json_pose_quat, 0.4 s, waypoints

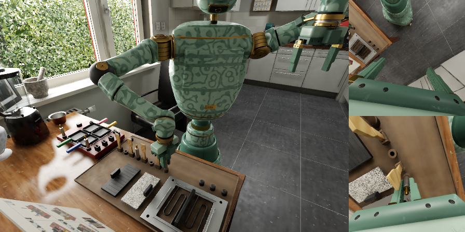R 381 -251 58, 0 0 -100, -63 78 0, 15. L 404 232 454, 0 0 -100, 0 100 0, 110. Base. Camera 925 -272 595, -87 9 -49, 11 99 0
{"right": {"position": [0.381, -0.251, 0.058], "rotation": [0.002, 0.335, -0.942, 0.001], "gripper": 0.015}, "left": {"position": [0.404, 0.232, 0.454], "rotation": [0.001, 0.000, 1.000, -0.002], "gripper": 0.110}, "base": [0.000, 0.000, 0.000]}

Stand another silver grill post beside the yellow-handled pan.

{"right": {"position": [0.381, -0.251, 0.070], "rotation": [0.002, 0.336, -0.942, 0.002], "gripper": 0.000}}
